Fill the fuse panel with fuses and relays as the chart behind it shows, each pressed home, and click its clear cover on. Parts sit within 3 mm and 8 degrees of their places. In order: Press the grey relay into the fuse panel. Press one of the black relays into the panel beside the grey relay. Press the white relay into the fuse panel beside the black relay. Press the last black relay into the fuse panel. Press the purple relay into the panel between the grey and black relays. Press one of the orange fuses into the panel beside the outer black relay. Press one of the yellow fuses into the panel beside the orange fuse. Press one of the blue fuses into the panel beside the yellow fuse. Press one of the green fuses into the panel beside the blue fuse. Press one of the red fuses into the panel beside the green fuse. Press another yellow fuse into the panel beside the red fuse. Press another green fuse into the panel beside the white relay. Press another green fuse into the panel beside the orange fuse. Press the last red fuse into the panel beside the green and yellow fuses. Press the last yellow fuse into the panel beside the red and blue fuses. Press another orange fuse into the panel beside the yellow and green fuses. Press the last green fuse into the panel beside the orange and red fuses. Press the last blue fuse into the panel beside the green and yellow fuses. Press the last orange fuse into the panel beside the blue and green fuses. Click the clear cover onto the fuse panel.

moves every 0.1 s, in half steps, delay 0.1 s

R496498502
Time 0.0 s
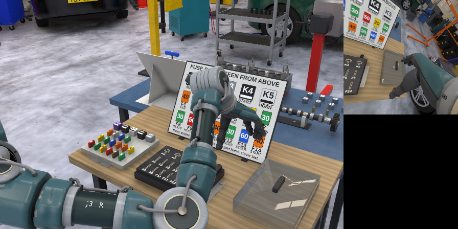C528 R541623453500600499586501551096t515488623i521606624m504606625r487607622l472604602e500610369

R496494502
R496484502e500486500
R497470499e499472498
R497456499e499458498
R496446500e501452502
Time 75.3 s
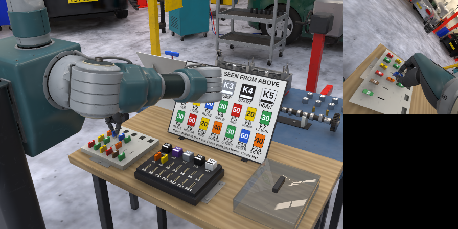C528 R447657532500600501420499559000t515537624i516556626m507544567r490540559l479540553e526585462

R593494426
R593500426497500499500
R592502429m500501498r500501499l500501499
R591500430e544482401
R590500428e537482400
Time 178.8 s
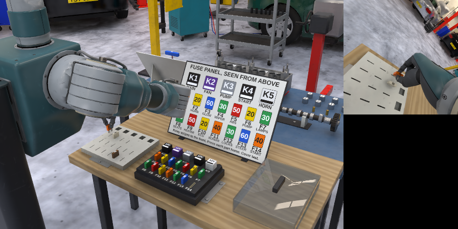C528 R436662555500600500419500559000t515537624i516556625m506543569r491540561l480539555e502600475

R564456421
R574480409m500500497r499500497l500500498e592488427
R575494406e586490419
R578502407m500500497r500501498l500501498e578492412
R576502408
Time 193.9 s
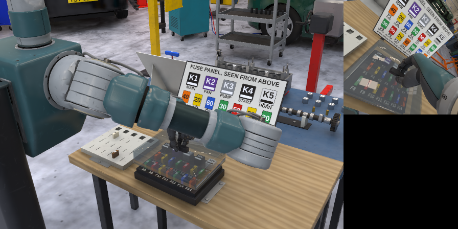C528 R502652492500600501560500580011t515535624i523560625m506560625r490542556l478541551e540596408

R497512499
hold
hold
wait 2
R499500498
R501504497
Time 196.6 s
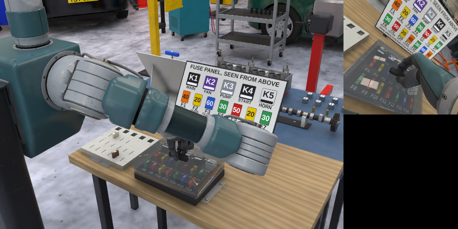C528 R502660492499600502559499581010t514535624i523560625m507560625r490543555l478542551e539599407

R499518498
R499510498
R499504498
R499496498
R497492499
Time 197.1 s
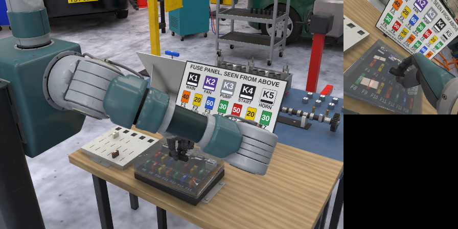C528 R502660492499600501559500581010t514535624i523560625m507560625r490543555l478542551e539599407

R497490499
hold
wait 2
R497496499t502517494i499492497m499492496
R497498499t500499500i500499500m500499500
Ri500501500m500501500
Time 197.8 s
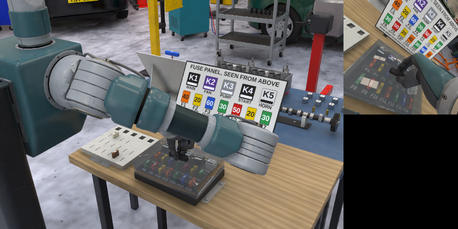C528 R502660492499600501559500581011t514535624i523561625m507561625r490543555l478542551e539599407

R497500499t500499500i500502500m500501500
Rt500499500i500502500m500502500
R497498499t500498500i500503500m500502500
R497488499t500490500i500508500m500508500r500499504l500499503
R497474499t500487500i500512500m500512500
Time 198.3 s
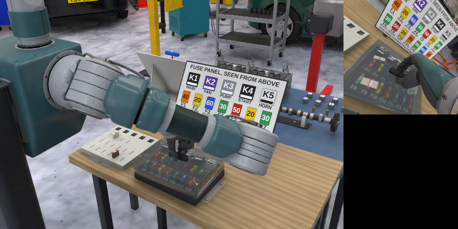C528 R502659492499600501559500581018t514532624i523564625m507564626r490543555l478541551e539599406

R499456498i500509500m500509500r500498507l501498506e511476499
R502440495r500499504l501499503e513466496
R517430481t501498500i501501500e517452472
R536428465r500500502l500500502
R554440450
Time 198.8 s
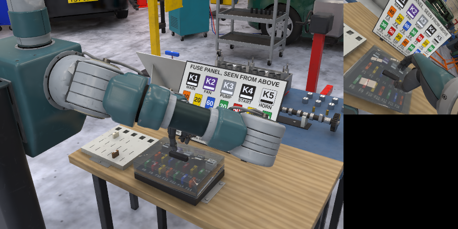C528 R506644488499600501559500581040t515519624i524575625m507574626r490541563l478539556e542589401

R561456442r500500502
R559472443r500500502l500500502
R552484451
R540492463
R529496473l501500501
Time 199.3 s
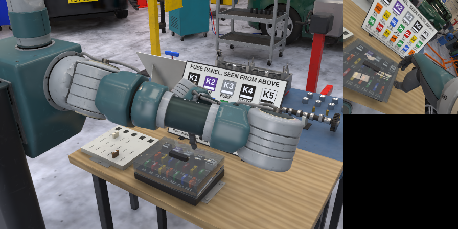C528 R521637475499600501559500581040t515519624i524575625m507574626r490541565l478539559e540576380

R515498486
hold
hold
hold
hold
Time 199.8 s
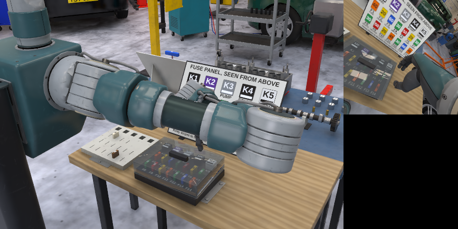C528 R523637474499600500559500581040t515519624i524575625m507574626r490541565l479539560e539574377

hold
hold
hold
hold
hold
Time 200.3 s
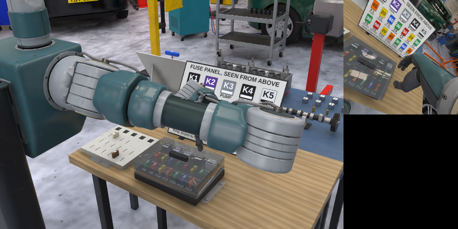C528 R523637474499600500559500581040t515519624i524575625m507574626r490541565l479539560e539574377

hold
hold
hold
hold
hold
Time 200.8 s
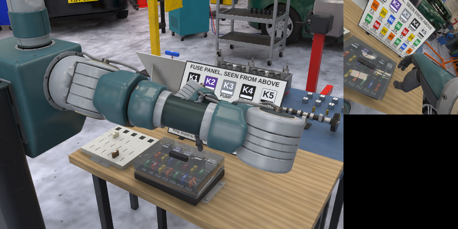C528 R523637474499600500559500581040t515519624i524575625m507574626r490541565l479539560e539574377

done
